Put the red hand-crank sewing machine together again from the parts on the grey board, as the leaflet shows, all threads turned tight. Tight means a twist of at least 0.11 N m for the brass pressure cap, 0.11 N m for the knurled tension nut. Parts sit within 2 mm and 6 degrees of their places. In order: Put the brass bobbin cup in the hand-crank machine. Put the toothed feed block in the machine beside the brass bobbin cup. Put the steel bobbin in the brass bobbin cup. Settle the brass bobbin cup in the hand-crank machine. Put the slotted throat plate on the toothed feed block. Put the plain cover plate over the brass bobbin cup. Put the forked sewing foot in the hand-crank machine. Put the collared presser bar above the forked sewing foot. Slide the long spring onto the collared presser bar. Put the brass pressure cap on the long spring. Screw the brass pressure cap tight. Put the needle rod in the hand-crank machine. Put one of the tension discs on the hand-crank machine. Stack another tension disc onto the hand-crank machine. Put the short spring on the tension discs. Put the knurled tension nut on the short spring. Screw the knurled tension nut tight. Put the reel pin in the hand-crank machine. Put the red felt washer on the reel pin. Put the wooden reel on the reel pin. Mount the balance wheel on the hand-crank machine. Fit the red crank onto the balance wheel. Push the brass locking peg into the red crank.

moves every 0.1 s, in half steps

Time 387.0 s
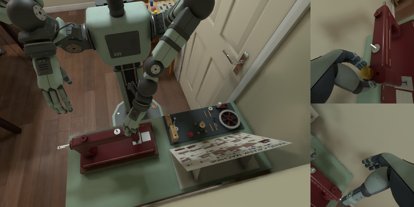C557 R442591321500600501526501403080t513490603i518589604m503590605r489590602e378549376 L481649321500600499549501587038t513486604i520436605m505435605r491467555e533558382

L500500500500478500500
L501500502
hold
hold
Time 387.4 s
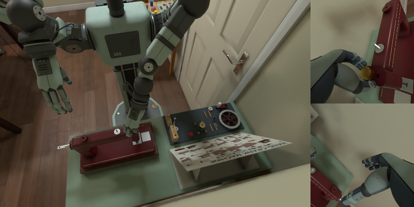C557 R442591320500600501526501403080t513490603i518589604m503590605r489590602e378549375 L481649321500600499540501591038t513486604i520436605m505435605r491467555e531557382

Lt500496500i500502500m501503500
Lt500495500i500504500m501504500
Lt500495500
Lt500496500i500504500m500504500
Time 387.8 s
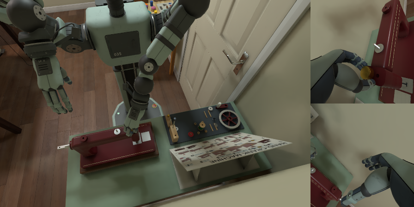C557 R442591321500600500526501403080t513490603i518589604m503590605r489590602e378549376 L481649321500600499541501591031t513482604i519439605m506439605r491467555e531557382

Lt500496500i500504500m500504500
Lt500496500m500504500
Lt500496500i500504500m500502500
Lt500496500i500499500m500499500
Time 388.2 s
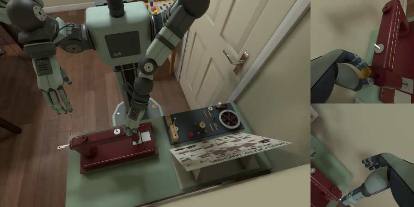C557 R442591320500600501526501403080t513490603i518589604m503590605r489590602e378549376 L481649321500600499541501591024t513478605i520441605m506441605r491467555e531557382

Li500501500m500502500
Lt501491497i500504499m499505498r500499499
Lt501485495i499509498m499509497r500500497
Lt501484495i499510498m499510497
Lt501484495r500500498
Lr500500498
Lr500500498
Lr500500498
hold
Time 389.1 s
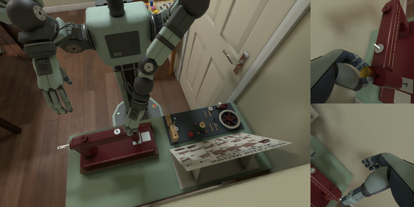C557 R442591320500600501526501403080t513490603i518589604m503590605r489590602e378549376 L481649321500600499541501591020t513476604i520443605m505443605r491466550e531557382

Lr500499498
hold
hold
Lr500499498
L501500502
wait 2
L501498502500512500500
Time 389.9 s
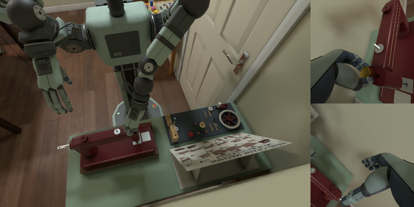C557 R442591321500600500526500403080t513490603i518589604m503590605r489590602e378549376 L480649321500600499542501591020t513476604i520443605m505443605r491465547e531557382

L501498502500524500500
L501498502500534500500
L501498502500542500500
L501498502500544500500
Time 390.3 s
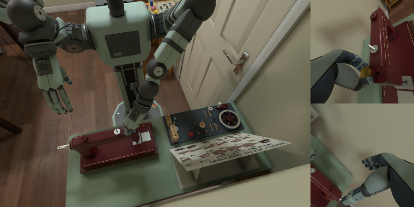C557 R442591321500600501526501403080t513490603i518589604m503590605r489590602e378549375 L481649321500600499565500576020t513476604i520443605m504443605r491465547e535559382

L501498502500544500500
L501498502500546500500
L501498502500546500500
L501498502500544500500
